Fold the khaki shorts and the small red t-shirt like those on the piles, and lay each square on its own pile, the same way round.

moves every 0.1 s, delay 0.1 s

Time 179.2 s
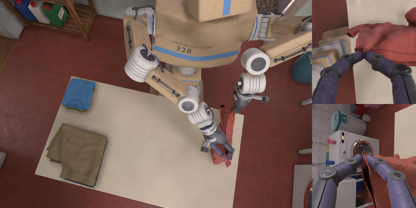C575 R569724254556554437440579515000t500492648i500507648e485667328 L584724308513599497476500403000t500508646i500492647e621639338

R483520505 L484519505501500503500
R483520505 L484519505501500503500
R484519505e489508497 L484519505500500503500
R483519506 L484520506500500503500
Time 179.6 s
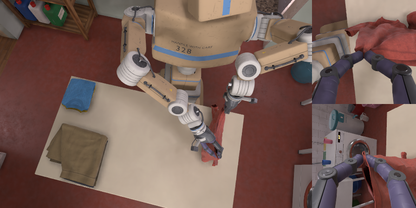C575 R563733256556554437440579515000t500492648i500507648e479670326 L578733309510600498476500403000t500508646i500492647e619644332

R483519506 L484519506501500503500
R483519505e484514496 L483518505501500503500
R482519505e480520495 L482519505500500504500
R481518505e478522496 L482518506500500503500
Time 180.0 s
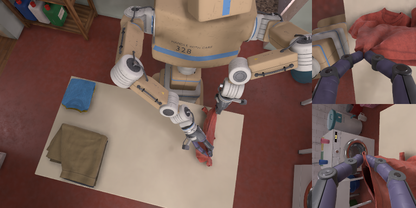C575 R555743258556554437440579515000t500492648i500507648e472676325 L570742311505600499476501403000t500508646i500492647e615650327

R481517506e481518498 L482517506500500503500
R481517506e484515499 L482517506500500503500
R481517506e482517500 L482517506501500503500
R480517506e479520501 L481517506501500503500
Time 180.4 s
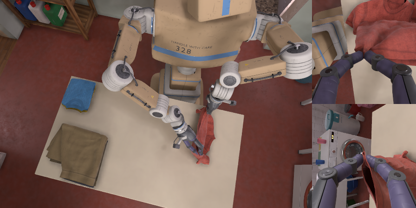C575 R547751260556554437440579515000t500492648i500507648e463682325 L562750313501600500475500403000t500508646i500492647e609656324

R480516506e480520502 L481516506500500503500
R479516506e481519503 L480516506500500503500
R479515506e479520505 L480515506500500503500
R479515506 L480515506500500504500
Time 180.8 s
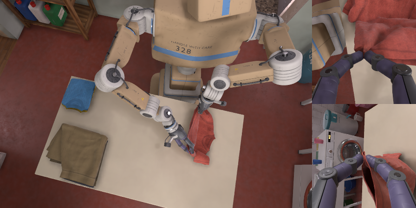C575 R538758262556554437440579515000t500492648i500507648e453690327 L553758316497600501475500403000t500508646i500492647e602662322

R483511505 L483512506
R487508504 L488509505501500502500
R493504503 L494504503
hold
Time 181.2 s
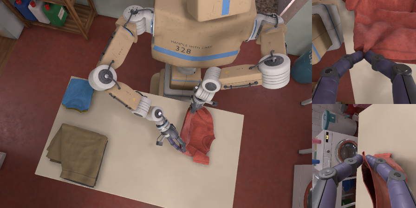C575 R530764264556554437440579515000t500492648i500507648e448694329 L546763318494600502475501403000t500508646i500492647e598666321

L501498501499500501500
hold
hold
L501499501
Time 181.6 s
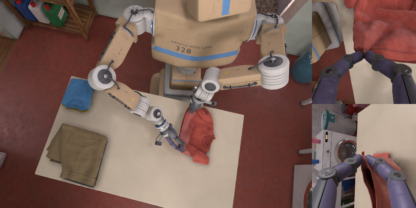C575 R530764264556554437440579515000t500492648i500507648e448694329 L546763317493600501475500403000t500508646i500492647e599666321

hold
L502499501
R502498501 L503499501
hold
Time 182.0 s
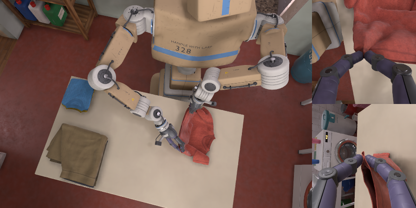C575 R530764264556554437440579515000t500492648i500507648e448694329 L546763317493600502475500403000t500508646i500492647e599666321

hold
R502499502
hold
L501499501
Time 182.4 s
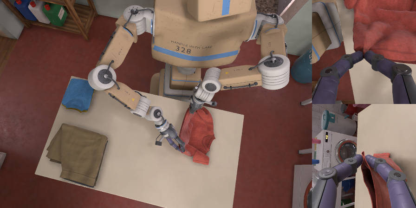C575 R531764264556554437440579515000t500492648i500507648e449694329 L546763317493600502475500403000t500508646i500492647e599666321

hold
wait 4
R502498501 L503499501 B500499500
R504498500 L505499501 B500497500
R506498500 L506499500 B499495500
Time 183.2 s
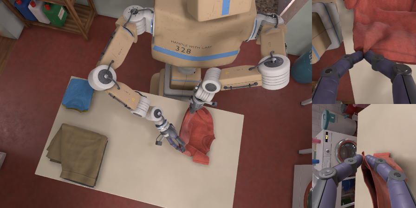C575 R531764264556554437440579515000t500492648i500507648e449694328 L546763317493600502475500403000t500508646i500492647e599666321

R507499500 L506499500 B499494500
R507499500 L508498500 B499493500
R509499499 L510498499 B498491500
R511498499 L511499499 B498489500
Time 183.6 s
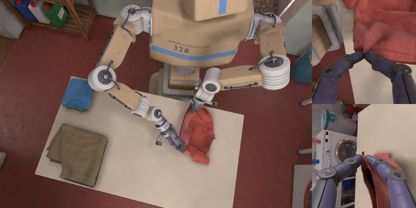C575 R531764264556554437440579515000t500492648i500507648e449694328 L547763317493600502475500403000t500508646i500492647e599665321

R512498500 L511499499 B498489500
R512498498 L512499498 B498488500
R514499498 L514499498 B498487500
R515499499 L516499498 B498485500
